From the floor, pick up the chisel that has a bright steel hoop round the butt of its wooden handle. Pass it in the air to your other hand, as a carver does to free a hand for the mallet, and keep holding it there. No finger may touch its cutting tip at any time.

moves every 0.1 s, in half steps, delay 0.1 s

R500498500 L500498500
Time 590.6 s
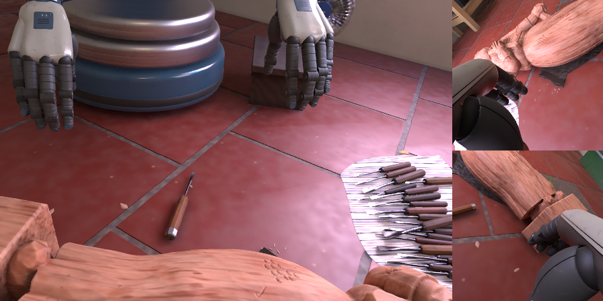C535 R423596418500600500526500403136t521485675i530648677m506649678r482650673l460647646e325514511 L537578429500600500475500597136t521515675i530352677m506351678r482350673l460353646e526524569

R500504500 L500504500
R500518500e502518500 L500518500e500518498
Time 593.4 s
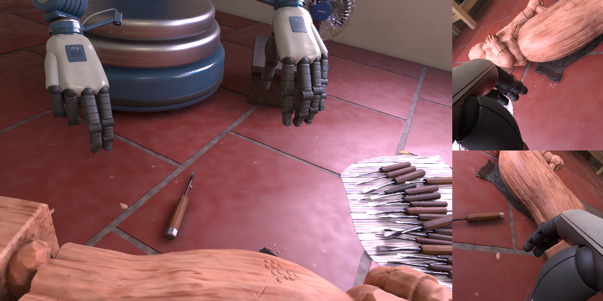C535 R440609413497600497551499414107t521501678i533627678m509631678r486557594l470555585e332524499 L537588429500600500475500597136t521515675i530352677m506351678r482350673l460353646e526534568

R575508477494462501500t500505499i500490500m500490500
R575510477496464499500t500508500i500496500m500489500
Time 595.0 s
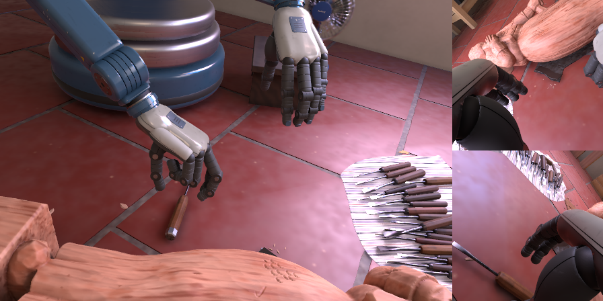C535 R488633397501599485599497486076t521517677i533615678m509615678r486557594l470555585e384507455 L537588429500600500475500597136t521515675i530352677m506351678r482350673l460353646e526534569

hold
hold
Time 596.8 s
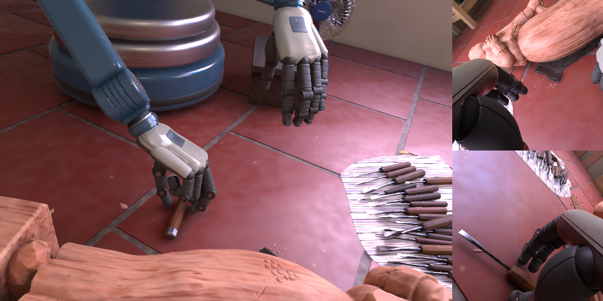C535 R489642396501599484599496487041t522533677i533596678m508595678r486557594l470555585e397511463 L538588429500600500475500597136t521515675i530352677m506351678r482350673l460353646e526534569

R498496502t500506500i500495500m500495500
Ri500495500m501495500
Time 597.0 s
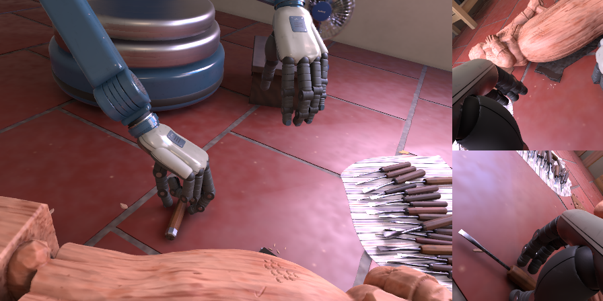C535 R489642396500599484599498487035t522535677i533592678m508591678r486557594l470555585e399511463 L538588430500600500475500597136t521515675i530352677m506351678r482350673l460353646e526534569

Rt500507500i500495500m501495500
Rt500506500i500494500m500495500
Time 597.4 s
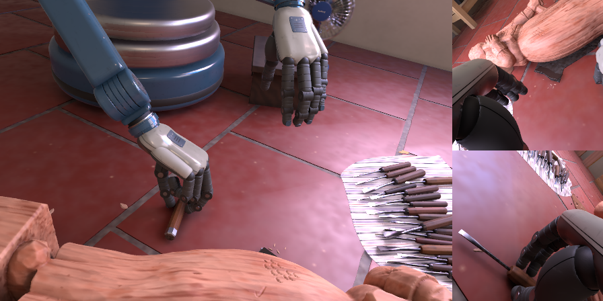C535 R489642396501599484599497487024t521540677i533586678m509586678r486557594l470555585e398511463 L538588429500600500475500597136t521515675i530352677m506351678r482350673l460353646e526534569

Rt500507500i500497500m500495500
Rt500506498i500498499m500499499r500500499l500500499 Lr500501500
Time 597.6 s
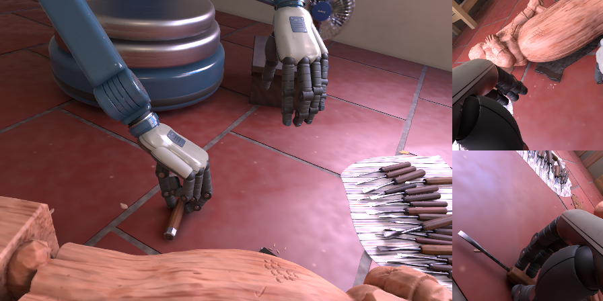C535 R489642396501599484599497487020t521542678i534584679m509584679r486557594l470555585e398511463 L538588429500600500475500597136t521515675i530352677m506351678r482350673l460353646e526534569

Rt500506498r500501496l500500497 Li502500500m501500500r500526501l500508504
Rr500500496l501500496 Li503500500m502500500r501568485l504544509
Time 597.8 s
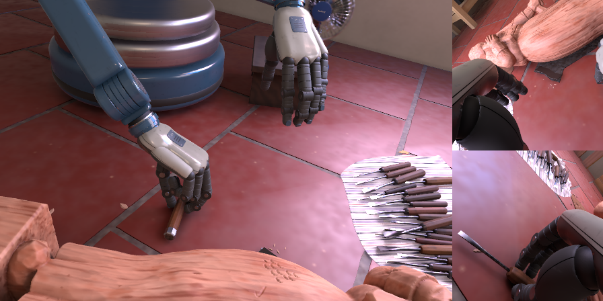C535 R489642396501599484599497487020t521543678i534584679m509584678r486557593l470555584e398511463 L538588429500600500475500597136t521515675i530352677m506351678r482352673l460353646e526534569

Rm499498499r500500496l501501496 Li503500500m503500500r503587443l509584484
Rt501505499r500501496l501501497 Lr503559428l509579443
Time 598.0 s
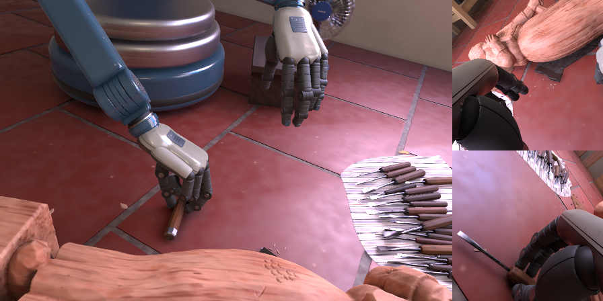C535 R489642396501599484599497487020t521543677i534584678m509585678r486557590l470555582e398511463 L538588429500600500475500597136t521516675i532352677m507351678r483403666l462384655e526534569

Rl500501498 Lr503522446l508542435
Rl500501498 Ll502507461
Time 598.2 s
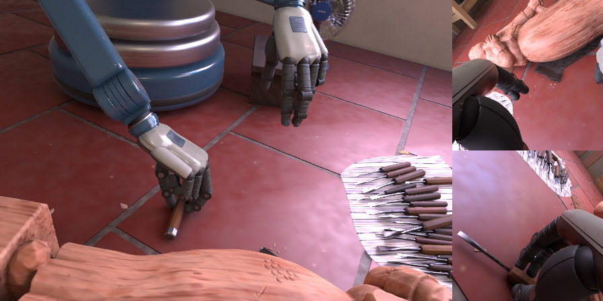C535 R489642396501599484599497487020t521543677i534584678m509584678r486558588l470556580e397511463 L538588430500600500475500597136t521516675i533352677m509351678r485443609l471445612e526534569

Lr500500497l499497488
R498496502t501506498i499497499m500497499 Lr500500497l500499495
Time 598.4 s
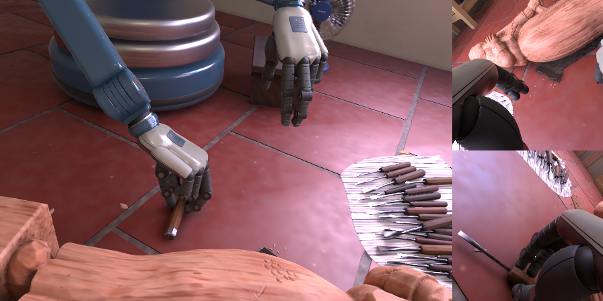C535 R489642396501599484599497487020t521543677i534584678m508584678r486558587l470557578e398511463 L538588429500600500475500597136t521516675i533352677m509351678r486444599l470446589e526534569

Rt502517495i498492497m500492496 Lr500500497l500499496
Rt503528491i497486495m500487494r500501498l500500498 Lr500500497
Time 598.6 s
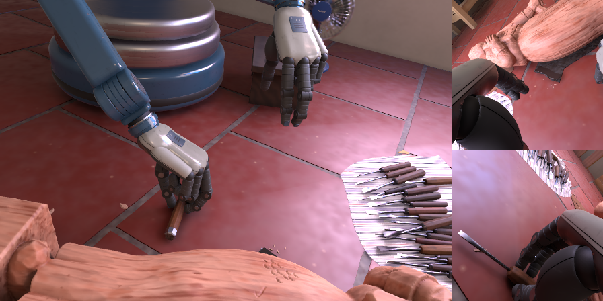C535 R489642396501599484599497487019t521544677i534584678m509584678r486558587l470557578e397511463 L538588429500600500475500597136t521516675i533352677m509351678r486444598l470445587e526534569

Rt504530489i497485494m499486493r500501496l500501497 Lr500500497l500500498
Ri498485495m499486494l501501497 Ll500500499
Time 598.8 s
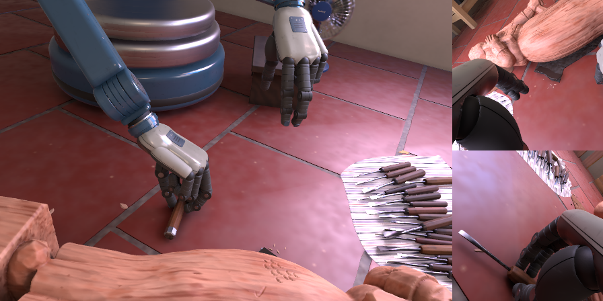C535 R489642396501599484599497487017t521545676i533584678m509583677r486559585l469557577e397511463 L538588429500600500475500597136t521516675i533352677m509351678r486444596l470445585e526534569

Rt503529490r499501496l501501497 Lt500499500i500503501m500501500r500499498
R498484500l500501497 L498494502498502502500t500496501i500507501m500504500
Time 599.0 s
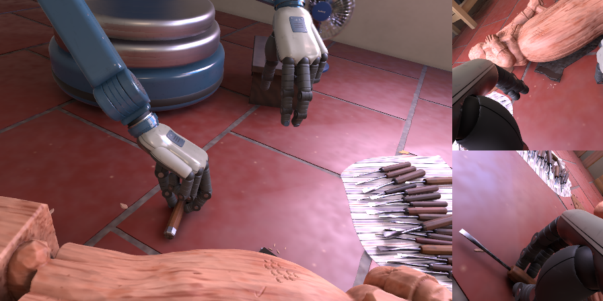C535 R489642396501599484599497487017t522545676i534584678m509584677r486559583l470558575e397511463 L538588429500600500475500597136t521516675i533352677m509351678r486444595l470445585e526534569

R498468500502500498500r499501497 L497488505495504507500t500493501i500510501m500508500
R494452501506502491500 L491482508491506516500t500491501i500510500m500510500
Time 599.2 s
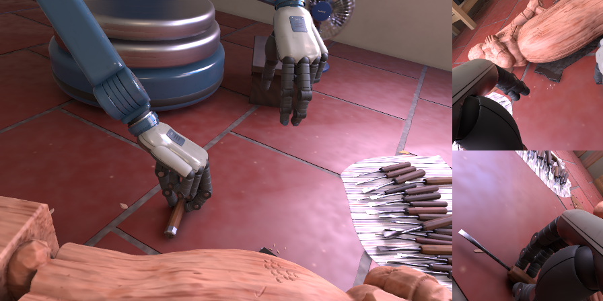C535 R488641396501599484599497487017t521545676i534583678m509584678r486560581l469559573e396511463 L537588430499600499476500597136t521513676i533358678m509354678r486443594l470445585e526534569

R493442505511506482500 L485480507486506523500t500490501i501510500m500510500
R489436504515510473500 L479480506483508528500t500490500i501510500m500510500
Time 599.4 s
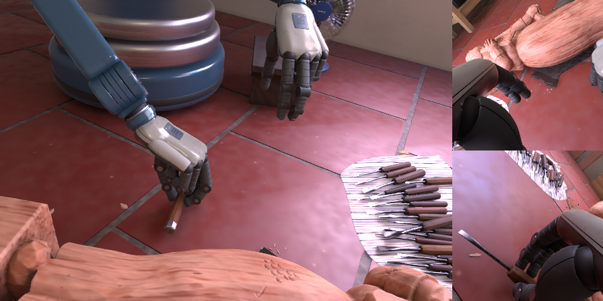C535 R488636397505599486599493486017t521545676i534583678m509584678r485560580l469559573e390511461 L536586430493600496478503597123t522507677i533364678m509361678r486443594l470445585e528534571

R487432505518510468500 L473482505481510530500t500490500i500510500m500511500
R485432507520510466500 L470484504481512530500t500489500i500510500m500511500
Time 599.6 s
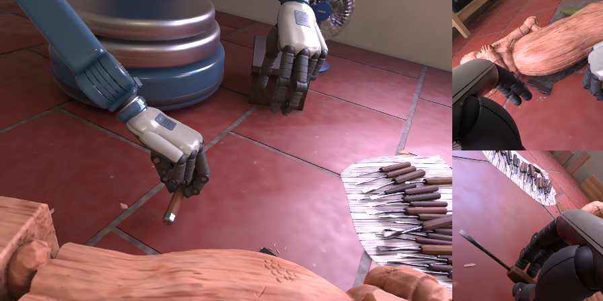C535 R488630398514599491597485481017t521545676i534583678m509584678r485560580l469559573e381512461 L533584430483598490480507598109t522500677i534371678m509367678r486443594l470445585e530533574

R483432509520510466500e440520528 L468490502481510530500t500489500i500510500m500511500
R482434512520510468500 L467492500480510532500t500489500i500511500m500511500
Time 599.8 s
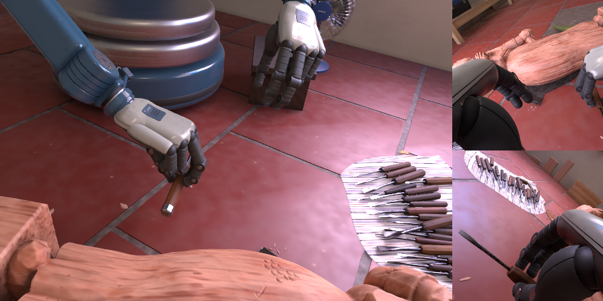C535 R487621399528596499593473476017t521545676i534583678m509584678r485560580l469559573e370515464 L528582430470594483484512598092t522491677i534379678m509376678r486443594l470445585e534531579

R480434512520510468500 L467492500480510532500t500490500i500511500m500511500
R481436516520510466500 L467492500480510532500t500490500i500505500m500511500
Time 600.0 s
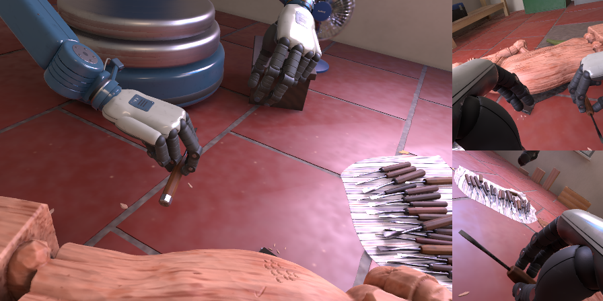C535 R486616400535594503590467472017t521545676i534583678m509583678r485560580l469559573e367515466 L525582430462590479486516598082t522486677i534385678m509381678r486443594l470445585e536531580

R479438516520510466500 L467496498480510532500t500491500i500504500m500505500
R479440520520510466500 L467498498480510534500t500497500m500504500
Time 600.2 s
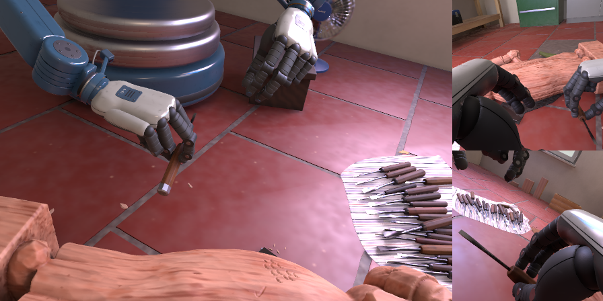C535 R484608403548587508583457464017t521545676i534583678m509583678r485560580l469559573e359519473 L520581429449582474488523597069t522479677i534389678m509389678r486443594l470445585e540529582

R476442521520510466500 L467498498482510532500t500497500
R474444523520510466500 L465498497482510532500i500502500m500503500r500500499
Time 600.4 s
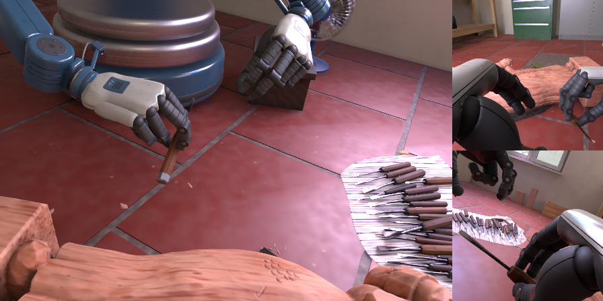C535 R483603404556582511578452460017t521545676i534583678m509583678r485560580l469559573e357520475 L518580429441576472488527596066t522478677i534390678m509390678r486443594l470445585e541528582

R476446525520510466500e477522551 L466498494480510532500t500501500i500501500m501500500r500500499
R477448529520510466500 L466500494480512532500t500499500r499500500
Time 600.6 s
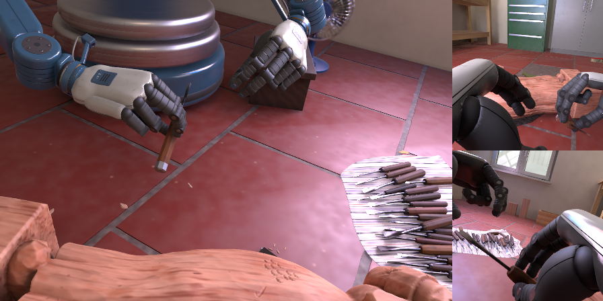C535 R480597407565574514571447454017t521545676i534583678m509583678r485560580l469559573e354523481 L514580428433567469489532594064t522477677i534391678m509391678r486443594l470445585e540529581

R475448529520510468500 L464500495482512532500r500500501
R473448530520510468500 L464500493482510532500
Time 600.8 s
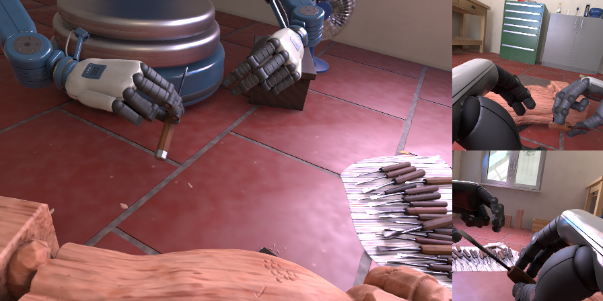C535 R478590411575564517561442446017t521545676i534583678m509583678r485560580l469559573e350526489 L509579427423554468489538592064t522477677i534391678m510390678r486443594l470445585e532532576

R473448530520510466500 L464502493482510532500m499500500
R474452534520510466500 L462502493481510530500
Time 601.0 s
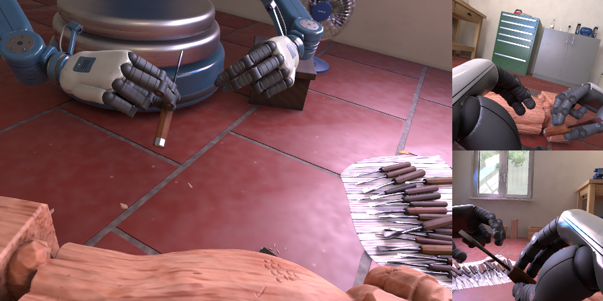C535 R476586413581556518555440441017t521545676i534583678m509583678r485560580l469559573e348527492 L506579427418546467487542590064t522476677i534391678m510390678r486443594l470445585e528533574

R474454536520510466500 L462502493481512530500
R474452536520510466500e516524580 L464504493483512530500
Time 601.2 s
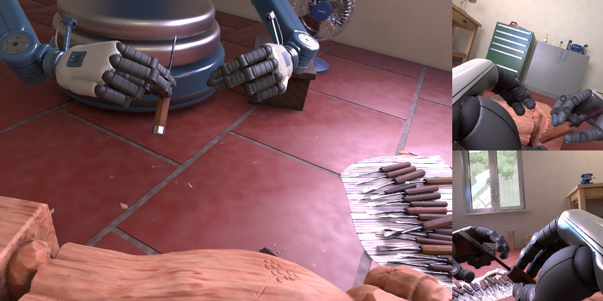C535 R474580416587546519546439435017t521545676i534583678m509583678r485560580l469559573e347529499 L502579426412535467486547587064t522476677i534391678m509390678r486443594l470445585e523535568

R475454538520510466500t504529490i497484494r500502499e525526587 L464504491483512530500
R477458537518510468500e533524587 L466504490483512528500
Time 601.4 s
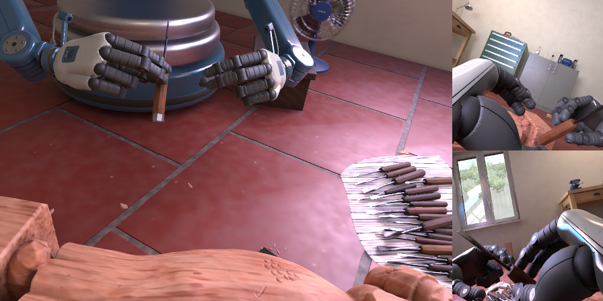C535 R471575420592534518536439430017t521545676i534583678m509583678r485560580l469559573e347531507 L498579425408523469484551584064t522476677i534391678m509390678r486443594l470445585e519536561

R478462535517510470500e529518578 L468504490485510525500
R481470528513508475500e521512557 L472502491488508521500
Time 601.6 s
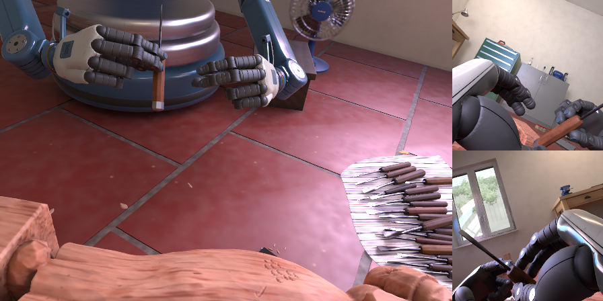C535 R469569424596521516526441424017t522545676i534583678m509583678r486561579l469559572e351534520 L493578424405509471481556581064t522476677i534391678m509390678r486443594l470445585e515535549

R484476521510506480500 L478502494493508516500
R490486512506504487500 L487500496496506509500
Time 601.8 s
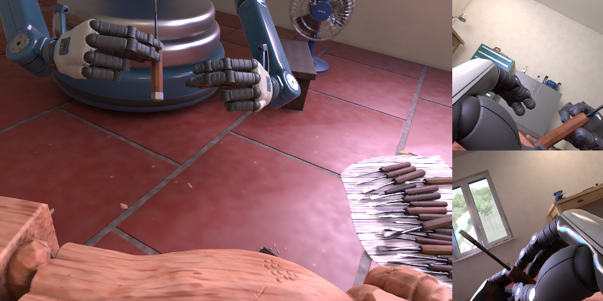C535 R467567426598515515521442421017t522545676i534583678m509583678r486561579l469559572e351535523 L491578424404503472479557579064t522476677i534391678m509390678r486443594l470445585e515535546

hold
hold
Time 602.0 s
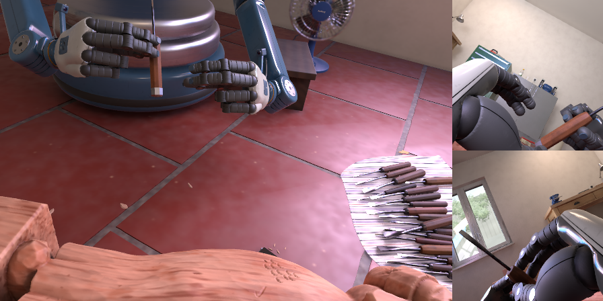C535 R467565427598512513518442420017t522545676i534583678m509583678r486561579l469559572e352535526 L490578423403500474479558579064t522476677i534391678m509390678r486443594l470445585e514534541

hold
hold
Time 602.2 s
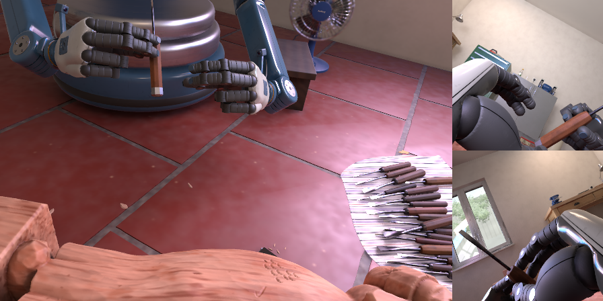C535 R467565427598511513517442420017t522545676i534583678m509583678r486561579l469559572e352535526 L490578423403500474479557579064t522476677i534391678m509390678r486443594l470445585e514534541

hold
R500498502
R503496504 L500496502
hold
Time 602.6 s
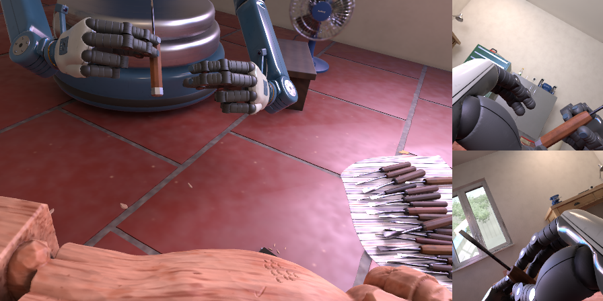C535 R467565427598511514518442420017t522545676i534583678m509583678r486561579l469559572e353535526 L490579423403500474479557579064t522476677i534391678m509390678r486443594l470445585e514534541

hold
hold
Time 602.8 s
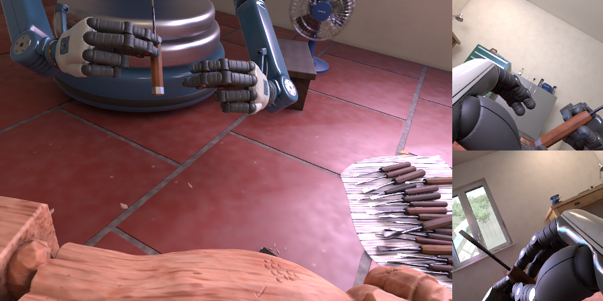C535 R467565427598511514518442420017t522545676i534583678m509583678r486561579l469559572e353535526 L490578424403500474479557579064t522476677i534391678m509390678r486443594l470445585e514534541

L490496500t500497500i500503500m500502500
L479496498t500495500i500506500m500505500
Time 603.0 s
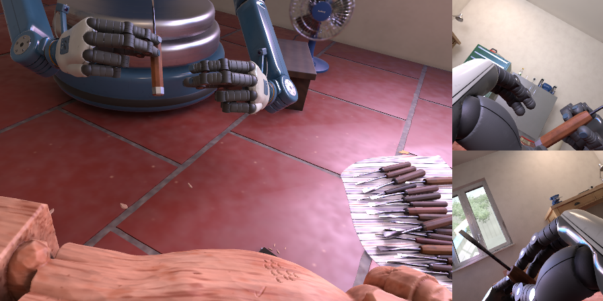C535 R467565427598511514518442420017t522545676i534583678m509583678r486561579l469559572e353535526 L490578424403500474479557579063t522475677i534392678m509391678r486443594l470445585e514534542

L467496496t500495500
L460496495t500495500i500506500m500505500
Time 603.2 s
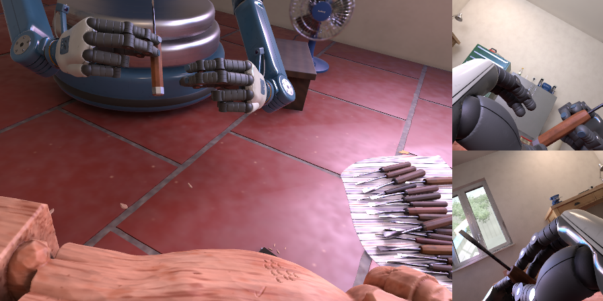C535 R467565427598511514518442420017t522545676i534583678m509583678r486561579l469559572e353535526 L488578423403500474479557579057t522473677i534395678m509394678r486443594l470445585e513534542

L458496494t500496500i500506500m500505500
L460496492t500496500i500506500m500505500
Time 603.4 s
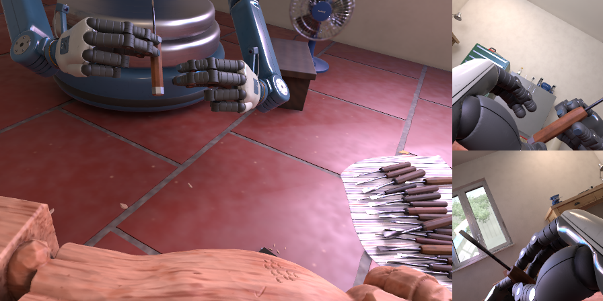C535 R467565427598511514518442420017t522545676i534583678m509583678r486561579l469559572e353535526 L482578422403500475479557579049t522469677i534400678m509397678r486443594l470445585e510535542

L464496491t499496500i500506500m500505500
L464496493t499495500i500506500m500505500
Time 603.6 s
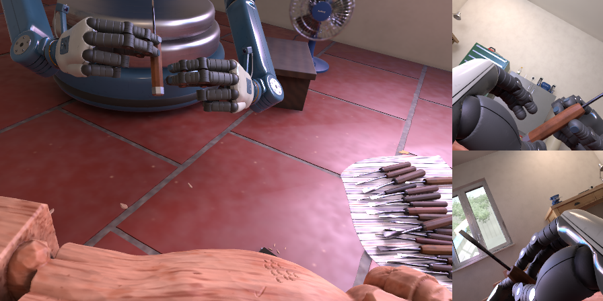C535 R467565427598511514518442420017t522545676i534583678m509583678r486561579l469559572e353535526 L478578421403500475479557579044t522467677i534404678m509401678r486443594l470445585e507535542

L473498495t500495500i500506500m500505500
L479498496t500495500i500506500m500505500
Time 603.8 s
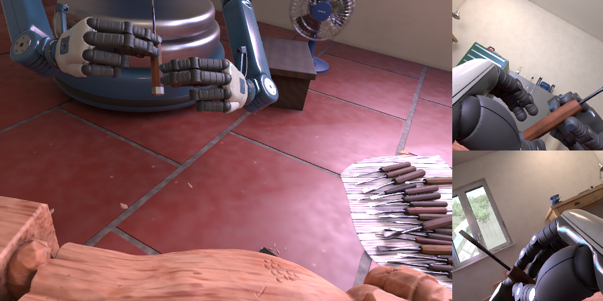C535 R467565427598511514518442420017t522545676i534583678m509583678r486561579l469559572e353535526 L476578421403500475479557579039t521465677i534407678m508403678r486443594l470445585e506535542

L485498497t500495500i500506500m500505500
L489498498t500494500i500506500m500505500
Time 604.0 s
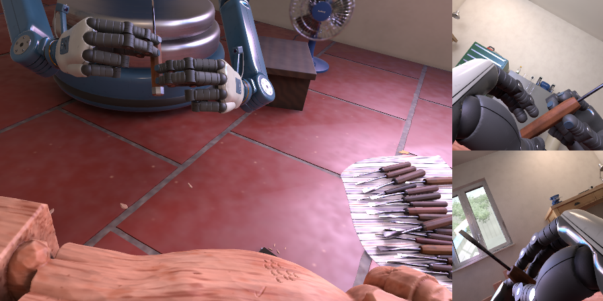C535 R467565427598511514518442420017t522545676i534583678m509583678r486561579l469559572e353535526 L474578420403500474479557579032t521462677i534410678m508406678r486443594l470445585e505535542

L496498499t500494500i500506500m500505500
Lt500495500i500506500m500505500
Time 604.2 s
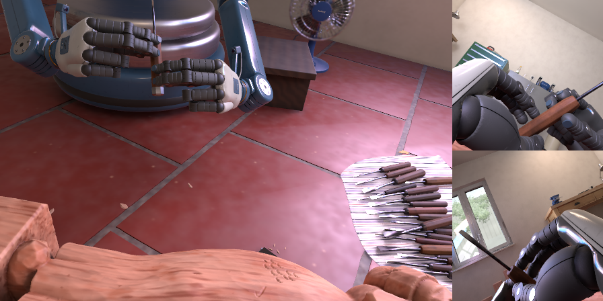C535 R467565427598511514518442420017t522545676i534583678m509583678r486561579l469559572e353535526 L473578420403500474479557579024t521457677i534415679m508410678r486443594l470445585e504535541

Lt500499500i500502500m500505500
Lm500505500
